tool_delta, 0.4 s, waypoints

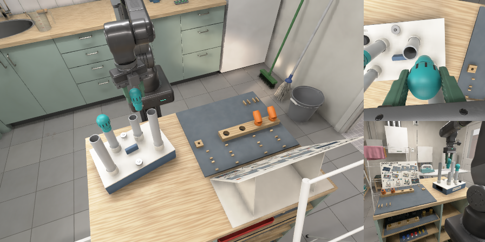R -190 507 579, 0 100 0, 85 0 53, 42. Base. Camera 800, -4 74 67, 100 5 0

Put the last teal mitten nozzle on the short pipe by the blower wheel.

R508471527500500500487 B500500500
